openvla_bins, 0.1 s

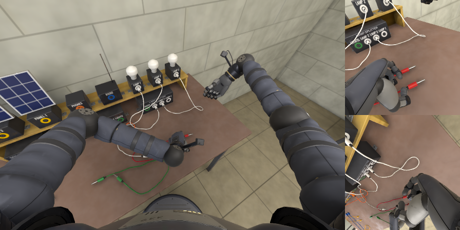R 156 -105 668, -84 54 -9, 9 31 95, 7, tips 17 31 106, 18 63 108, 7 44 74, -10 40 66, -21 39 60. L 69 145 673, 41 46 79, 26 77 -58, 12, tips 18 -28 107, 18 -66 108, 7 -44 74, -10 -40 66, -21 -39 59. Base. Head 0 53. Camera 655, 0 -61 -80

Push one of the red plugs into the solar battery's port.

128 128 128 128 128 128 20 128 128 128 128 128 128 128 128 128 128 128 128 128 128 128 129 129 130 128 128 127 32 128 128 128 128 128 128 128 128 128 128 128 128 128 128 128 128 128 128 128 128
